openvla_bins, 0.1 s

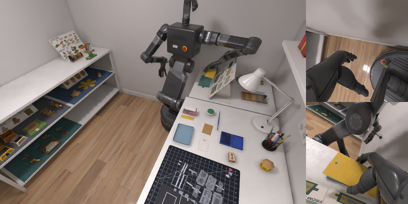R 593 -298 1506, -4 81 59, -87 -32 38, 81, tips 16 0 124, 24 96 125, 7 95 125, -10 40 65, -21 39 59. L 148 -338 1937, 21 96 18, 35 10 -93, 96, tips 15 12 123, 21 -106 124, 4 -106 125, -13 -107 122, -28 -104 102. Base. Camera 1710, -6 -74 -67

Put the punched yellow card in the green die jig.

122 134 142 126 126 125 207 128 128 128 128 128 128 128 128 128 128 128 128 128 128 128 128 128 128 128 128 128 255 128 128 128 128 128 128 128 128 128 128 128 128 128 128 128 128 128 128
